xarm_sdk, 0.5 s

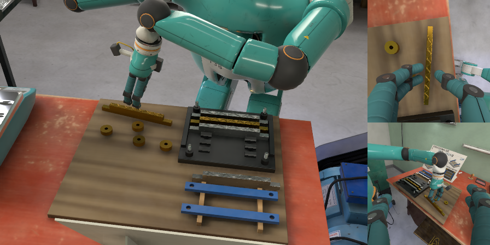R 247 -266 317, 63 71 -32, 78 -58 23, 126, tips 0 -75 146, 12 74 147, -12 74 147. L 445 -152 74, 1 -21 -98, -100 -7 0, 19, tips 0 19 145, 12 -17 147, -12 -17 147. Base. Camera 1238 272 725, -73 -27 -63, -38 93 3
right.set_servo_cartesian([247.2, -266.0, 317.2, 144.3, -66.5, 86.5])
right.set_gripper_position(850)
right.move_thumb(0.0, -74.9, 145.6)
right.move_index(11.5, 73.6, 146.7)
right.move_middle(-11.5, 73.6, 146.7)
left.set_servo_cartesian([444.9, -152.2, 74.3, 179.8, -11.9, -85.8])
left.set_gripper_position(125)
left.move_thumb(0.0, 18.6, 145.2)
left.move_index(11.5, -16.9, 146.7)
left.move_middle(-11.5, -17.1, 146.7)
base.move(0.0, 0.0, 0.0)

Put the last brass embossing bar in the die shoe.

left.set_servo_cartesian([444.5, -152.5, 41.8, 179.8, -11.9, -86.3])
left.move_thumb(0.0, 18.7, 145.2)
left.move_index(11.5, -16.5, 146.2)
left.move_middle(-11.5, -17.5, 146.9)
base.move(-0.1, 0.1, 0.0)
